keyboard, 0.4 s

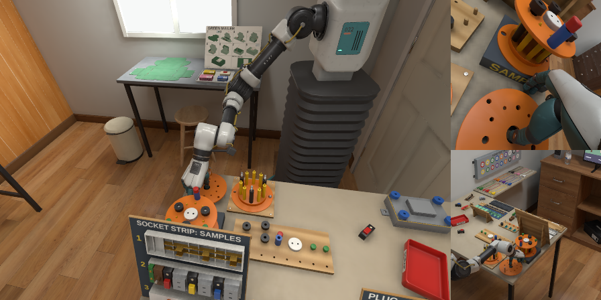R -111 660 522, 0 100 0, -40 0 -92, 76, tips 15 1 124, 24 92 126, 7 92 125, -10 40 66, -22 39 60. Base. Camera 685, -2 65 76, 100 4 0

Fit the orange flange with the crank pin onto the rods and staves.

> d1 f1 x9 thumb 0 5 0 index 0 -4 0 middle 0 -6 0
